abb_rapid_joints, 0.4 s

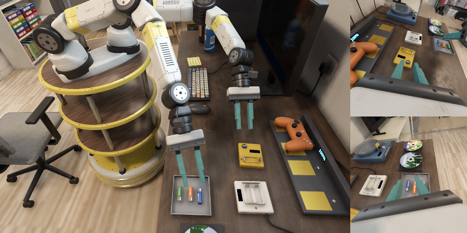R joints -41 74 -48 84 130 -6 109, 833 -103 80, 67 -37 -64, -48 -88 1, 40. L joints 53 83 70 82 117 -29 -32, 807 186 80, 55 -53 -64, -69 -72 0, 30. Camera 1066 -326 648, -58 44 -68, 66 75 -7
T_ROB_R: MoveAbsJ [-41.3,73.8,-47.7,84.4,129.6,-6.3,108.9], vmax, fine, tool0;
T_ROB_R: g_MoveTo 40.2;
T_ROB_L: MoveAbsJ [53.2,82.7,70.1,82.0,116.8,-28.9,-32.2], vmax, fine, tool0;
T_ROB_L: g_MoveTo 30.0;

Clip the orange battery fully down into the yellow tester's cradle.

T_ROB_R: MoveAbsJ [-51.1,80.9,-68.7,100.2,135.1,28.0,103.1], vmax, fine, tool0;
T_ROB_L: MoveAbsJ [48.7,79.6,64.9,85.5,113.0,-22.5,-22.5], vmax, fine, tool0;
